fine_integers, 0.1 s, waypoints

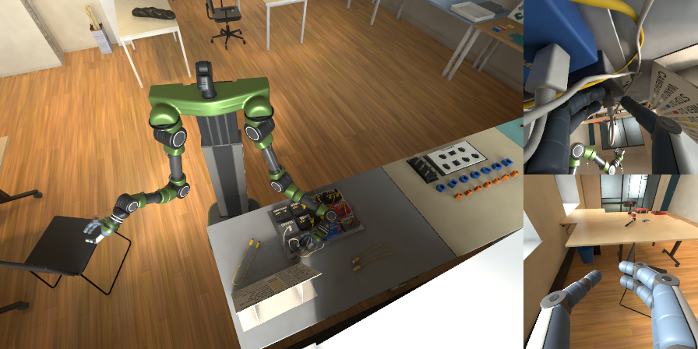R 464 -631 349, 16 -93 -34, -98 -20 8, 25, tips 0 -21 146, 12 20 147, -12 20 147. L 506 405 57, 6 -72 -69, 96 -15 24, 24, tips 0 23 146, 12 -16 145, -12 -21 147. Base. Camera 1077 135 1520, -60 6 -80, 11 99 -1
46383,-63123,34867,16482,-12746,10711,2455,0,-2131,14568,1152,2026,14659,-1152,2041,14651,50608,40488,5684,19013,14762,-5557,2389,0,2270,14589,1151,-1575,14508,-1151,-2083,14669,0,0,0

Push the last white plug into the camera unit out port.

46342,-63119,34848,16469,-12735,10721,2524,0,-2205,14518,1152,2093,14641,-1151,2090,14685,49829,42584,8684,19004,14771,-5563,2858,0,2215,14567,1152,-2596,14787,-1152,-2047,14673,-11,-43,0
